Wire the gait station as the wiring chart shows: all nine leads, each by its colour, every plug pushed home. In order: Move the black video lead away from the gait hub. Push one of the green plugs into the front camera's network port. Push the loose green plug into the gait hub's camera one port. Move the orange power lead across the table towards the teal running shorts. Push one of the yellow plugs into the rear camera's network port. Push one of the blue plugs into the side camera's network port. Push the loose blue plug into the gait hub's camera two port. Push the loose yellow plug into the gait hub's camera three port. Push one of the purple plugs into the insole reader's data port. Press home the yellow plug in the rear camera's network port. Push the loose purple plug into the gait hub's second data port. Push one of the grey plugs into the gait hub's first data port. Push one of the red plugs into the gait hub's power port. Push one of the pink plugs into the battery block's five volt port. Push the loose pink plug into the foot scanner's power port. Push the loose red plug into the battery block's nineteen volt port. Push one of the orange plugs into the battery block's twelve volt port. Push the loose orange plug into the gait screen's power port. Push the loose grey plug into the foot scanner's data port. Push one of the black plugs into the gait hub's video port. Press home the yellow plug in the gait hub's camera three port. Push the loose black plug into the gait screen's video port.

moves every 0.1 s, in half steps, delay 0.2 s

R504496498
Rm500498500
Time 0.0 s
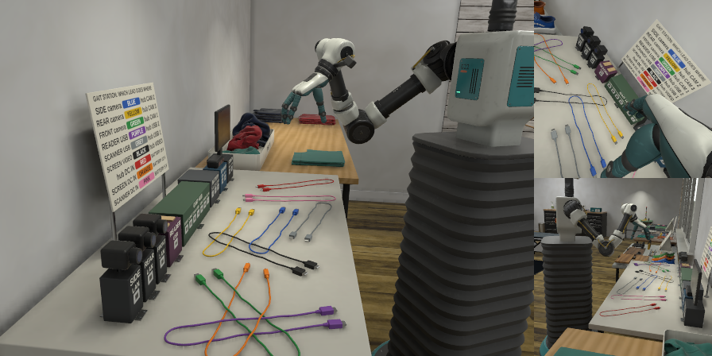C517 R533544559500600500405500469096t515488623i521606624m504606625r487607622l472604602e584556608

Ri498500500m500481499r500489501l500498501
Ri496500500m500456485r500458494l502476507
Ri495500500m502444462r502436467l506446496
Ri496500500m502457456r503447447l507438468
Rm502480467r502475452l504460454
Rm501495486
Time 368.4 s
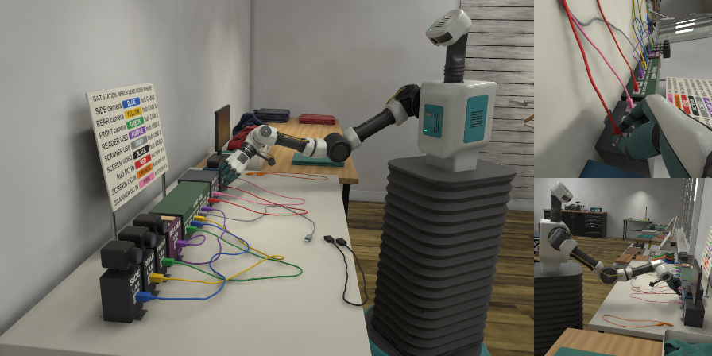C517 R465616622435576502495499400000t517538623i516558626m507545563r490543556l478542551e573584651

hold
hold
hold
R500496504
R509494500
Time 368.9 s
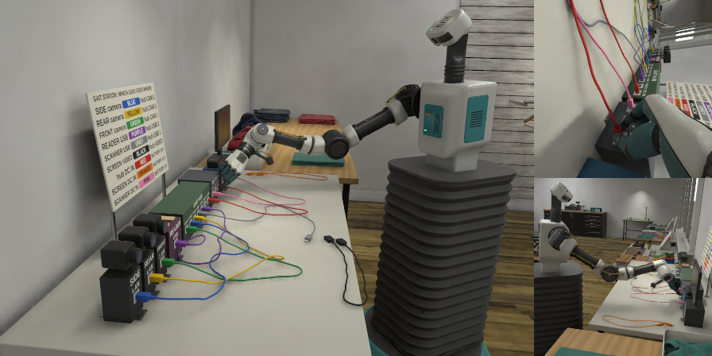C517 R465616623435576499501500400000t518541623i516560626m507545563r490543556l478542551e572581651

R509494500
hold
R506494501
hold
Rt503527486i507465483
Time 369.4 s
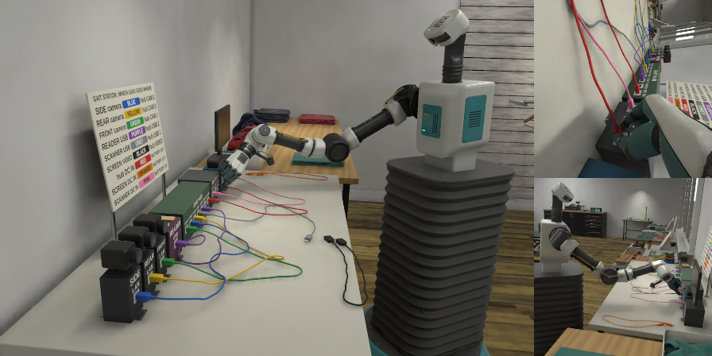C517 R465616623435576500500500400000t517541623i515561626m507545563r490543556l478542551e573584652

R504494500t501510496i502487496
R503494499t500499500i500501500
Rt500497500i500503500
R503492499t500496500i499505500
R504490498t499491501i499504499m500499505r500498503l500499503
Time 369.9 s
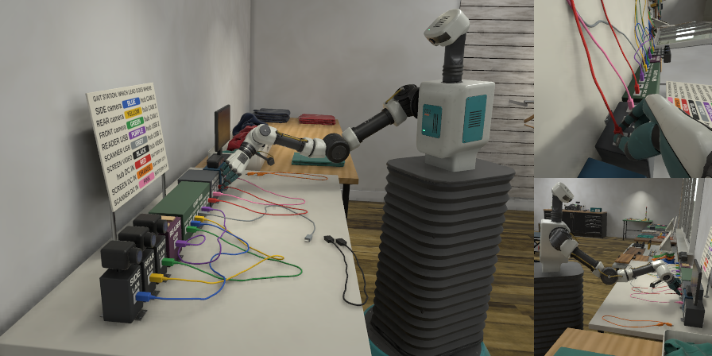C517 R465616623435576500500500400000t516540623i515562627m507545563r490543556l478542551e574584652

R508488498i500502499m500499504r500498506
R523474497i500499499m500499508r500499505l501498506
R537458503499500497500m500500504r500499503l500499503
R550450526499496495500m500501504r500500502l501498503
R552456558498490492500m500500502r500500502l500499503
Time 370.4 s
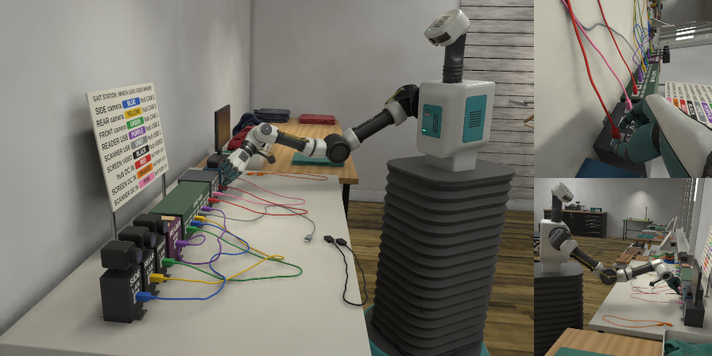C517 R468612622435576500500500400009t515530624i515566626m507543569r490541561l479540555e576587654

R542474591498492492500i500499500m499500502r500500503
R531492615499496493500m499500502
R522502623500498491500m500500502r500500502l500500501
R518502626500498491500m500500502r500500502l500501501
R518502621499500493500
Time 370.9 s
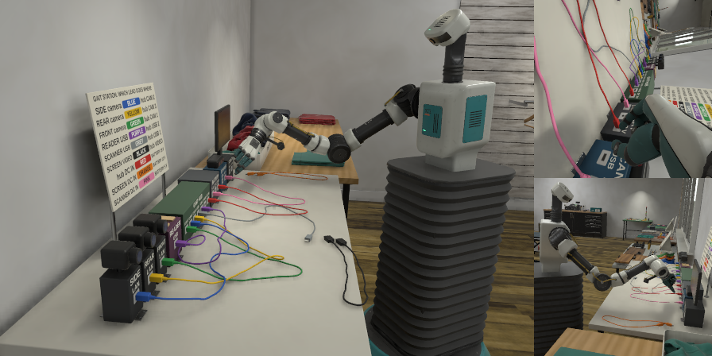C517 R478606643439579497504499400009t515530624i515565626m506544572r490541565l479538559e580587678

R521504625500502496500
R519504624500502496500
R519504624500502496500
R519506617500504496500
R519510608501506498500
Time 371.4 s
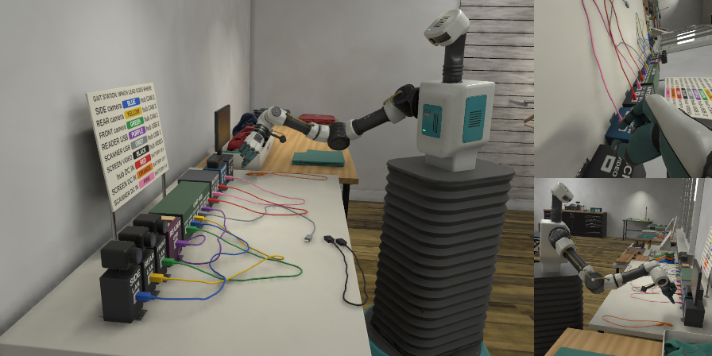C517 R482608676444583497504499400009t515530624i515565626m506543574r490541566l478539560e585577699

R520518590503506499500
R520528566503504499500
R516534537501502498500
R513532514
R509520500
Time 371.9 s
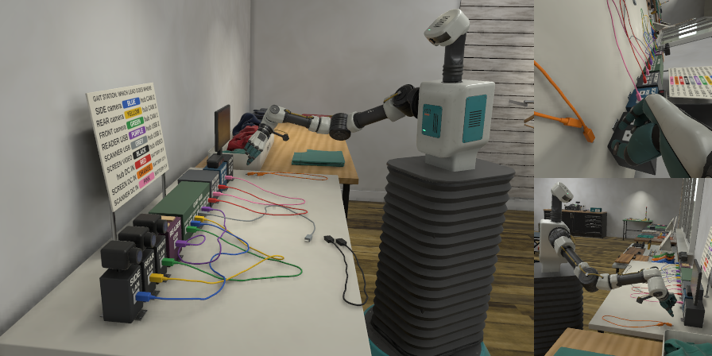C517 R486614700445584500500500400009t515530624i515565626m506543574r490541566l478539560e588572706

hold
hold
hold
hold
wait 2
R505494499
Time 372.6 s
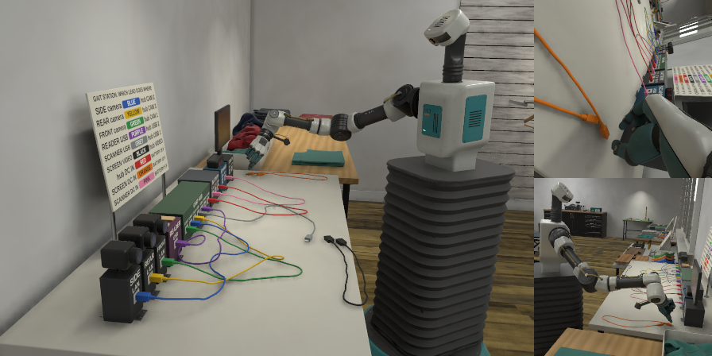C517 R487618701446584500499500400009t515530624i515565626m506543574r490541566l478539560e588573706

hold
hold
hold
R506504497501508503500
R511514493502514504500
R517522491500514504500
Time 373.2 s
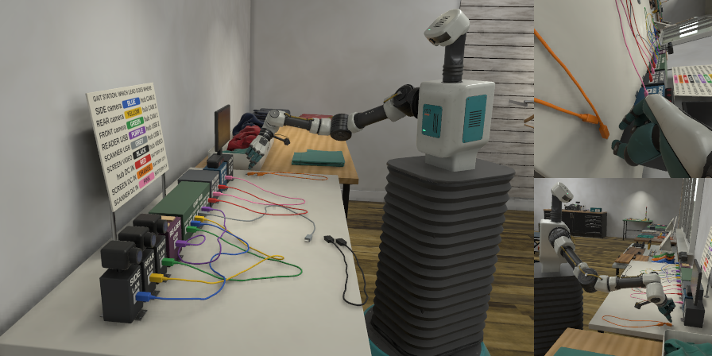C517 R487618701446584500499500400009t515530624i515565626m506543574r490541566l478539560e588573706

R514522492500512504500
R507520495
R505518496
hold
hold
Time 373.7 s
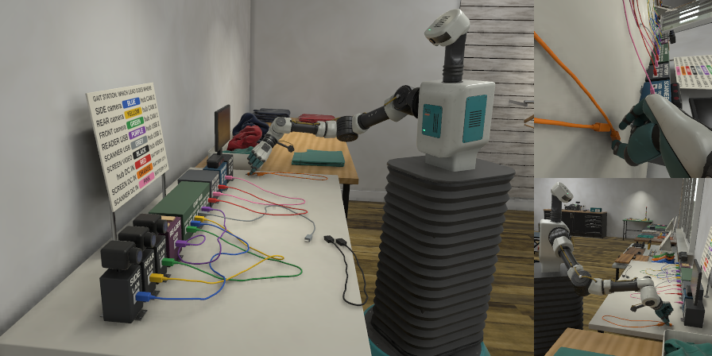C517 R489624700444582506489500401009t515530624i515565626m506543574r490541566l478539560e596575711

hold
R503496499
R503496499
Rt500503500i501495500
R503496499
Rt500503501i501494500
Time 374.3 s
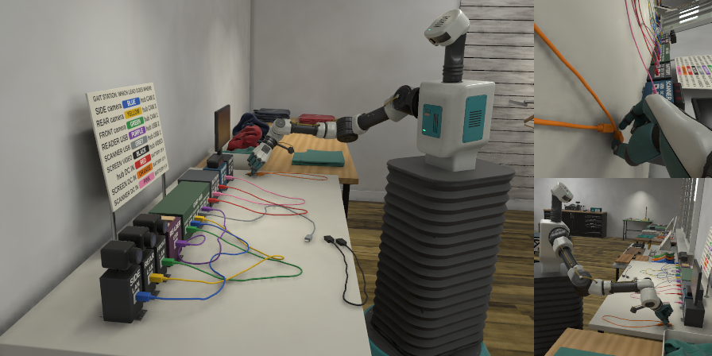C517 R490626700444582506489500401009t515530624i515565626m506543574r490541566l478539560e595576711

Rt499503501i500494500
Rt499504500i500495500
Rt500506500i501494500
Rt501508498i501493498r500500499
Rt502518493i503482492m500500497r500500497l501500498
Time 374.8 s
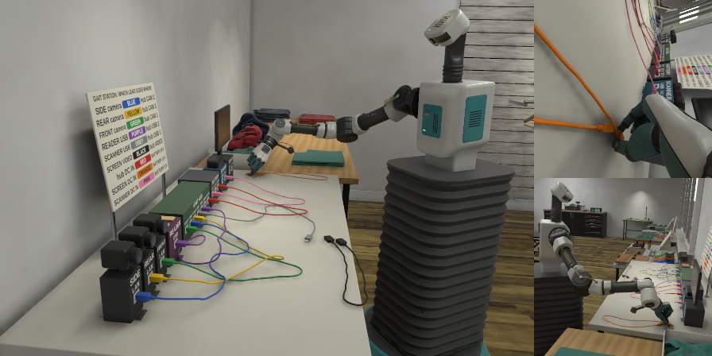C517 R489626700444582506489500401002t515533625i516558626m506544574r490541566l478539560e595576711

Rt503528487i505473485
Rt504529486i506471484m500500497r500500497l501500497
R504480498t504530487m500500497r500500497
R503450495i505471486m500500497l500500498
R499430477m500500497r500500497l500500498
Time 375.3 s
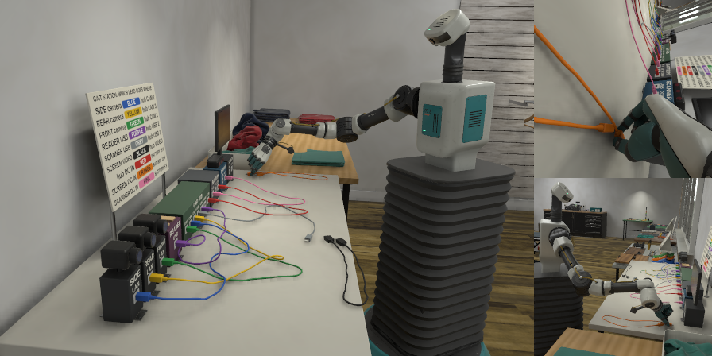C517 R489626700444582506489500401000t515536624i516556625m506544571r490541563l479539557e595576711

R498428443500496500500m500500497l500500498
R494446409500492500500i505471485m500500497r499500497l501501498
R490470388499494502500
R488488376498496503500m500500497r500501497l500501498
R487496373499498506500
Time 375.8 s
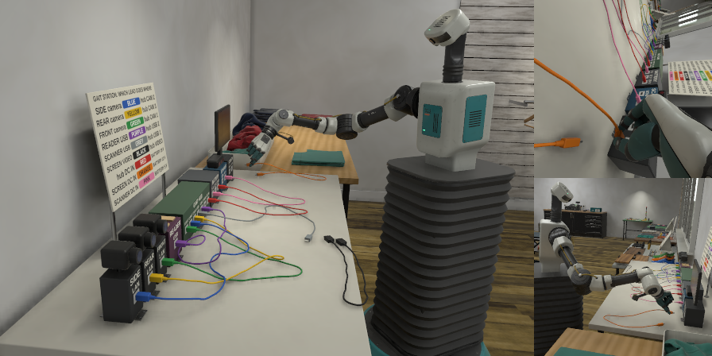C517 R489612689443582505492500400000t514536624i517556626m506544567r490541560l479540554e595574711

R487498373501500507500
R490498377501500507500t505529487m500501498r499501499l500501499
R491498375501500507500
R490498377501502507500
R489498374r500501499l500500499
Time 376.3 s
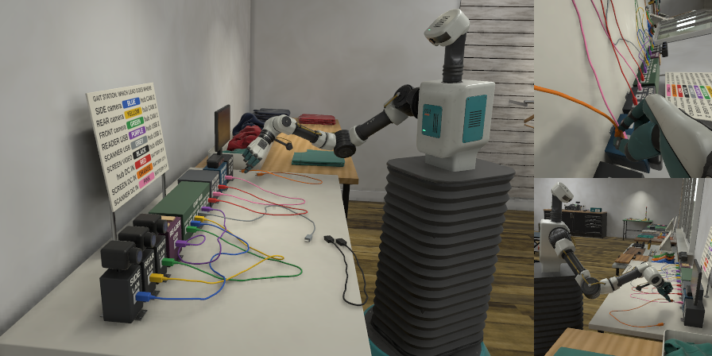C517 R485611656440580503494499400000t514536624i516556626m506544564r490542557l479541552e589590690

R489498374501502505500
R486500375501504507500
R484504383501506507500
R477510404501506505500
R466518439501504505500
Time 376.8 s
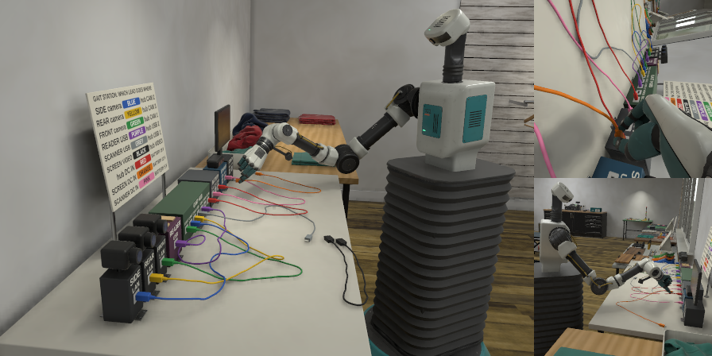C517 R481612624436577505492499400000t515536624i516556626m506545563r490543556l478542551e586598658

R459518474
R461512496501500503500
R472502505
R488498505
hold
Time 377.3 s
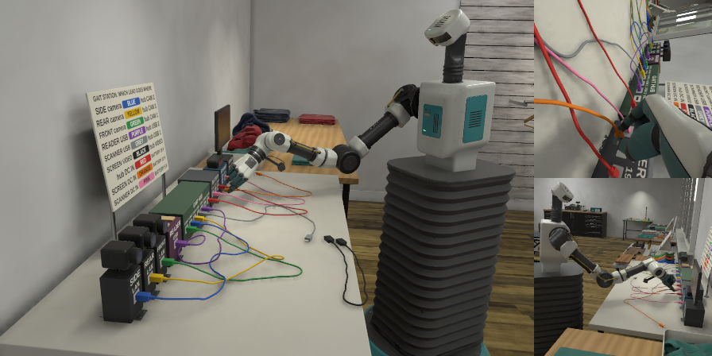C517 R471616609434574507489500401000t515536624i516556626m506545563r490543556l478542551e580591642

R503496499
hold
R500498500500502500500t506529487
R499500502501506503500
R496500502501508503500
R492498502501504503500
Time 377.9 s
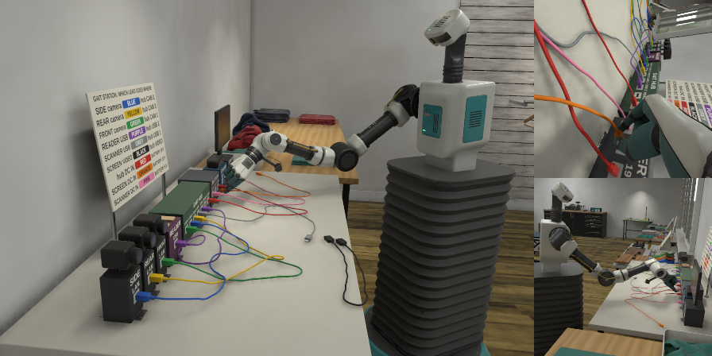C517 R470616610433574508489500401000t515536624i516556626m506545563r490543556l478542551e580591642

R492494502
hold
hold
hold
R499496497
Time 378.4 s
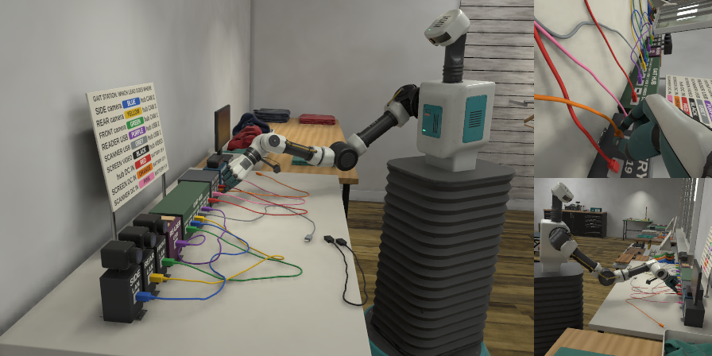C517 R468617611433573510485500401000t515536624i516556626m506545563r490543556l478542551e579590642

R496496495
R492494498
R493494501
R496494502
R498496503
hold
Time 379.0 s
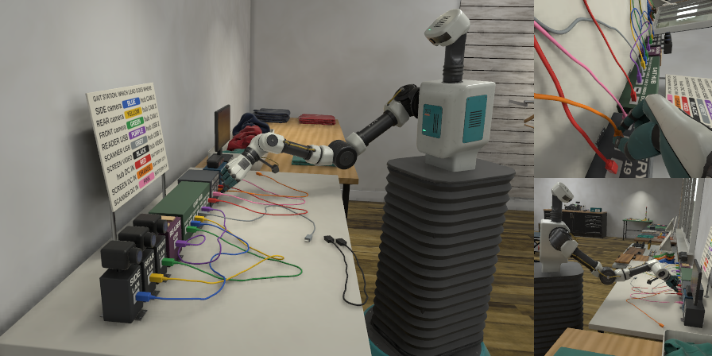C517 R466617610433573510486500401000t517537624i517555625m506545563r490543556l478542551e578588641

hold
hold
R498494503t505536480i508464477
R497494505t505538479i508462475
Rt506539478
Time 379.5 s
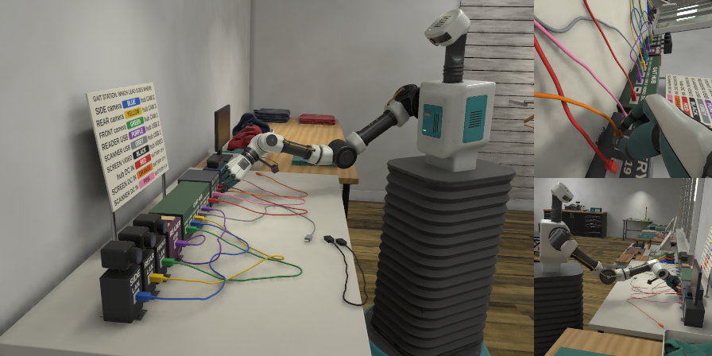C517 R466617610433573510486500401000t517537624i516555625m506545563r490543556l478542551e577588641

Ri509461474
hold
hold
R499494506
R498494508502498501500
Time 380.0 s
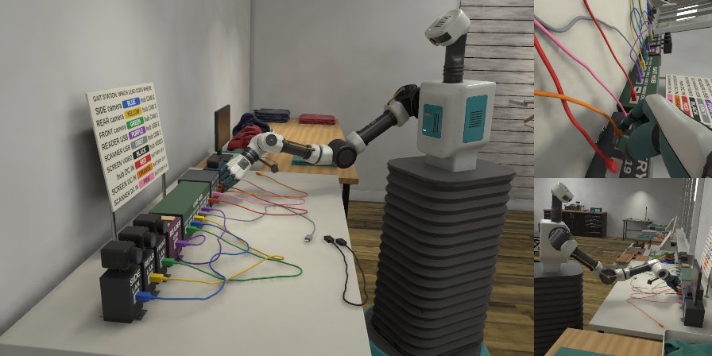C517 R466617611433573509486500401000t517537624i516556626m506545563r490543556l478542551e577588641

R493494508502496501500
R487494506500496500500
R483494509499498502500t504538479
R481496510501498503500
R480494511501498503500
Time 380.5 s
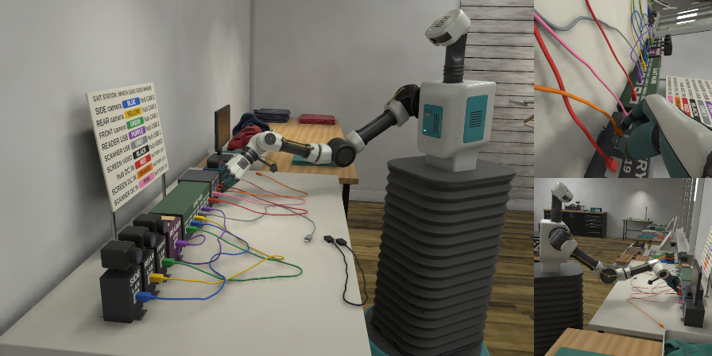C517 R465617611433574507489500401000t518537624i516557626m506545563r490543556l478542551e575585642

R480492511501498503500t502539477i509460474
R480494514501496503500
R480494514502492504500
R483494513
Rt499536480
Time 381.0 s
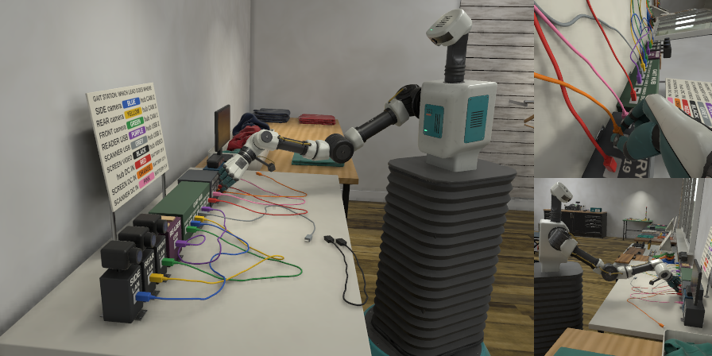C517 R464617611433574504493499400000t522539623i516558626m506545563r490543556l478542551e573582643

hold
hold
hold
hold
Rt497529482i510453473
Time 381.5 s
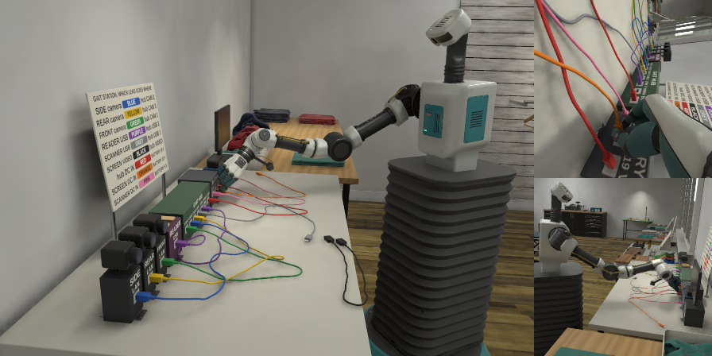C517 R463617612433574503496500400000t524546621i515563627m506545563r490543556l478542551e572581643

hold
hold
Rt495525485i511451472
Rt492519488i511451471
hold
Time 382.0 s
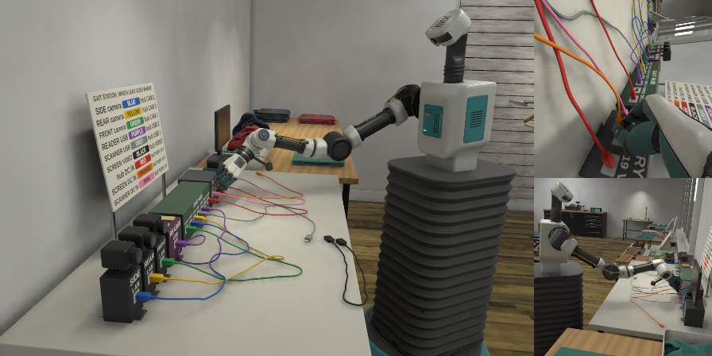C517 R462617612432574503496500400000t528552618i515564627m506545562r490543556l478542551e572581643

Rt489517490i510453474
R503496506502504501500t488512494i509458479
R508496502500508500500t487508496i508461482
R513498501501508498500t486506497i507463484
R517498498501508498500t486506497i506466486
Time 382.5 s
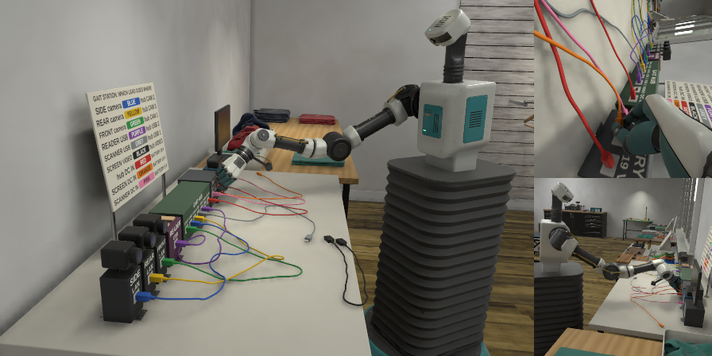C517 R462616611432573503495500400000t529552618i515564627m506545562r490543556l478542551e572581643

R518496492501506498500t486510496i505471488
R517496491i505473489
R509494492500502500500i504475490
Rt489514494i504475490
Rt492515494i504475490
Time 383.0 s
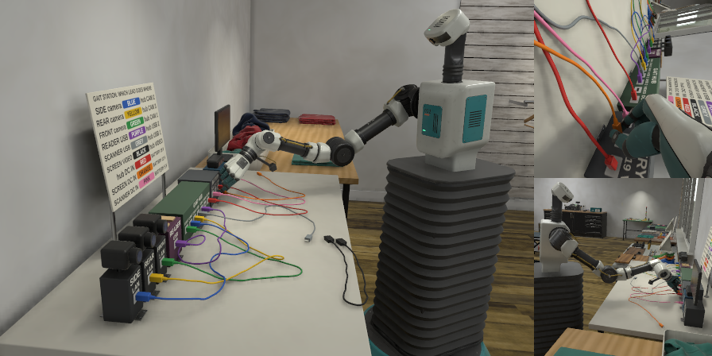C517 R465617611434574507489500401000t525542622i516560627m506545562r490543556l478542551e576586642

Rt497517493i501476490
R504496500t505518492i500479491
Rt508520492
Rt508519492
Rt505518493i503482493
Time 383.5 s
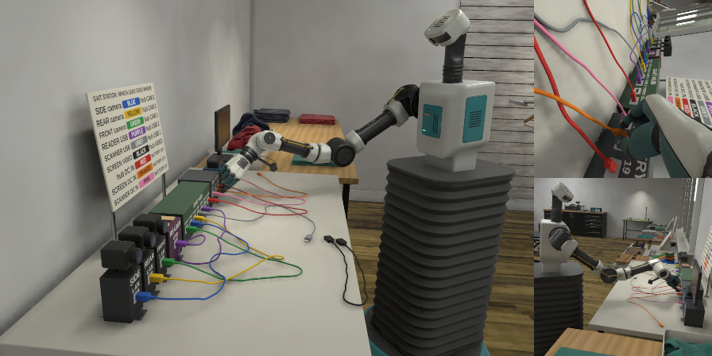C517 R466617611434574507489500401000t514540623i516557626m506545562r490543556l478542551e576587642

hold
hold
hold
R532492500500496500500
R560490509500492500500
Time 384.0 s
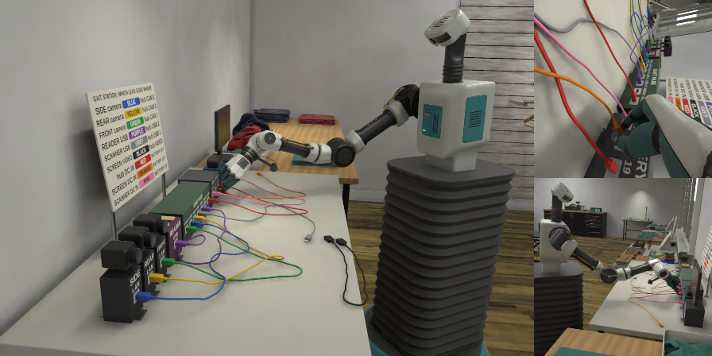C517 R466617611434574507489500401000t522541623i516558626m506545562r490543556l478542551e576587642

R570496547498486499500
R563502584500482500500t500517492i503482493
R549516599500482500500
R537528588500484500500t495516494i504476491
R521538556500490500500
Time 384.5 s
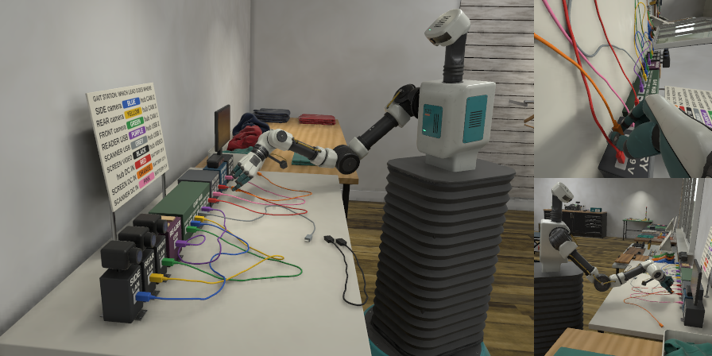C517 R479617622433574500500500400000t523541623i515559626m506545562r490543556l478542551e586598661

R510540527500494500500
R505526507
hold
hold
R503504502504500498500t501513495i499481492
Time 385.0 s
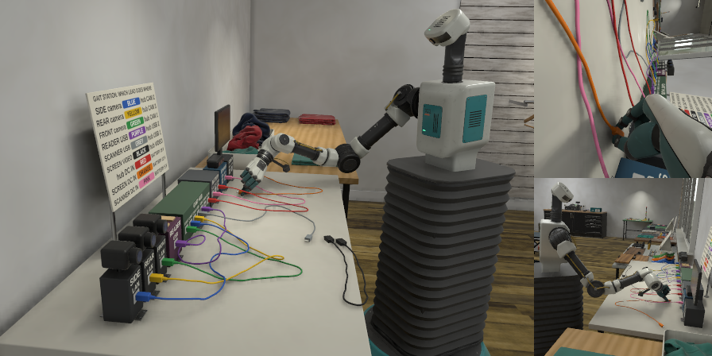C517 R483625632433574495506499400000t517538624i520559627m506545562r490543556l478542551e589599669

Rt501504499i499495499
R503502499t501499500i500501500
Rt501497500i501504500
R501498498t501496500i501507500m500500501
R503494499501504498500t500492500i499509499m500499505r500497503l500499501
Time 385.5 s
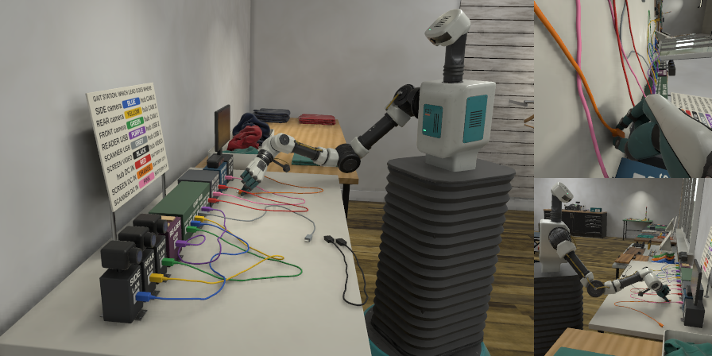C517 R483625632433574496506501400002t516535625i519559627m506545562r490543556l478542551e588599669

R504484498500516500500i497508499m500498507r500498506l501498505
R504474493500530500500t499497500i496505498m500498508r500499505l501499504
R509470489500540500500i497499499m500500506r500500503l501499503
R514476487502542501500i498497500m500501505r500500502l500499505
R511484493502530501500m500500502r500500502
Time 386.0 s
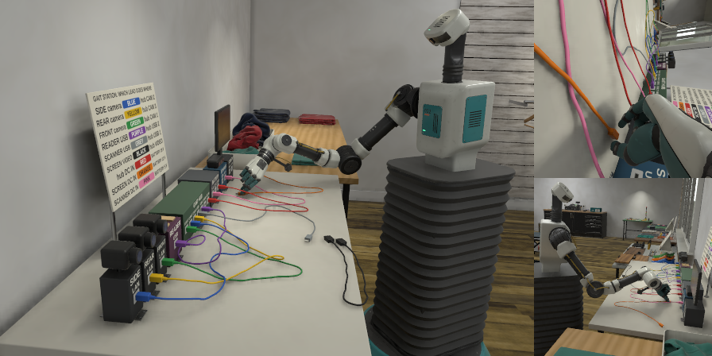C517 R483623632434575503495500400013t516528625i517568626m506543569r490541561l478540554e590601667

Rm500500502r500500502
R502496501r500500502
Ri500499500r500500502
Rr500500502
Rr500500502
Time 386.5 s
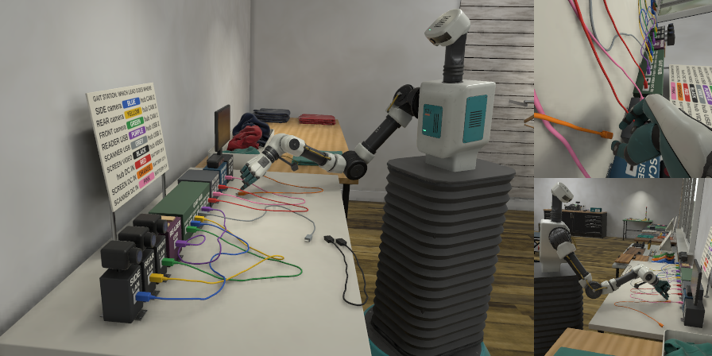C517 R484620631436575517475501403010t515529625i515565626m506543574r490541564l478539559e594604661

R503488499500494500500
R499472502499486502500
R497468505499472502500
R500478504499460502500
R503496506499458502500
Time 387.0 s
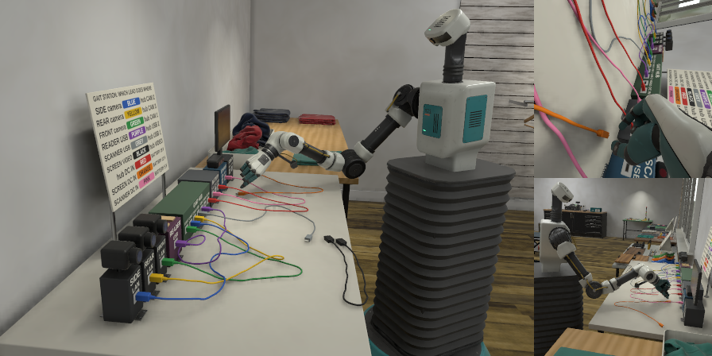C517 R484616631434574510485500401010t515529625i515565626m506543574r490540566l478539559e591602665

R509516505500468500500
R508520502498480499500
hold
R503498499500498500500
hold
